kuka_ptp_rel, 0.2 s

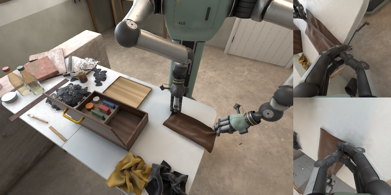R joints 91 7 -120 121 -73 -40 23, 428 -24 35, 46 3 -89, -89 -3 -46, 0, tips 0 -7 145, 23 -6 144, 0 9 150, -23 -5 144. L joints 91 52 -124 95 -33 24 50, 518 197 33, -1 -58 -81, -6 81 -58, 0, tips 0 4 144, 23 5 144, 0 -11 150, -23 1 145. Torso joints 683. Base. Camera 978 -32 729, -65 -18 -74, -22 97 -4

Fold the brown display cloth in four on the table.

R: PTP_REL {A1 -0.09, A2 -0.45, A3 -0.19, A4 -0.03, A5 -0.39, A6 -0.18, A7 0.77}
L: PTP_REL {A1 0.10, A2 0.05, A3 -0.13, A4 0.19, A5 0.04, A6 -0.22, A7 -0.66}
